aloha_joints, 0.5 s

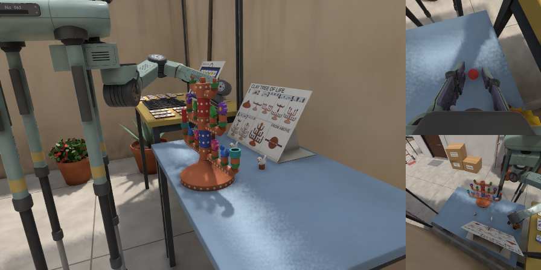R joints -62 105 104 114 64 100 -30, 542 101 63, -54 16 -83, 29 96 0, 36. Torso joints 616. Base. Camera 185 -1040 408, 31 91 -29, 94 -34 -5
[-1.086, 1.837, 1.822, 1.986, 1.117, 1.752, -0.524, 0.30, 0.616, 0.000, 0.000, 0.000]

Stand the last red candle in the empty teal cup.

[-1.084, 1.831, 1.830, 1.987, 1.126, 1.745, -0.525, 0.07, 0.616, 0.000, 0.000, 0.000]
